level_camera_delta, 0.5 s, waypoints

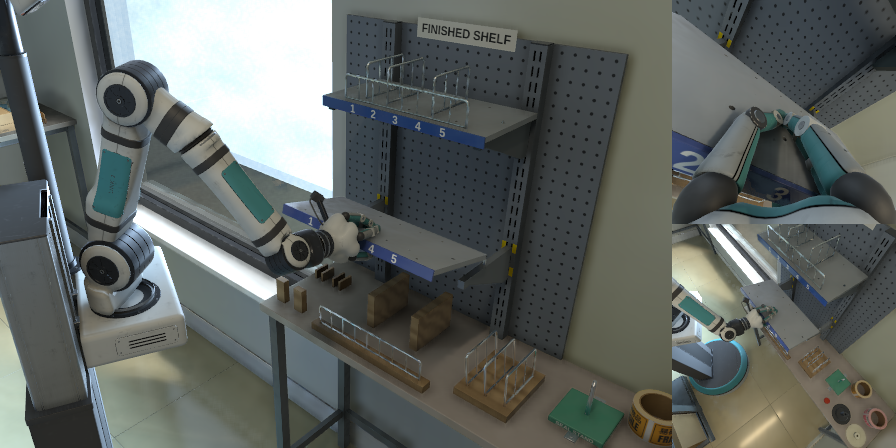R 76 632 1195, 68 15 72, 68 25 -69, 10, tips 0 -9 146, 2 0 146, 3 8 150, -19 12 143, -22 -1 143. Base. Camera 988, 0 46 89, 100 0 0

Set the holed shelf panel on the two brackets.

R568531573513500488517t500528479i466510466m475462460r525480479l530502481
